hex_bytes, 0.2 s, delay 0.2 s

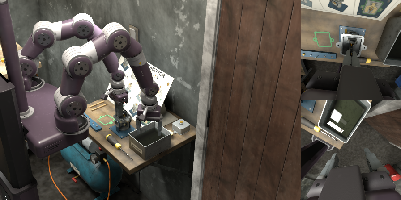R -1 1072 1380, 1 100 0, 99 0 -10, 79. L -147 1138 1611, 1 100 0, 57 0 -82, 6. Base. Camera 1255, 0 55 83, 100 0 0

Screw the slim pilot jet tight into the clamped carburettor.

80080080080080080027880180480180E80CD0CFFF800800800
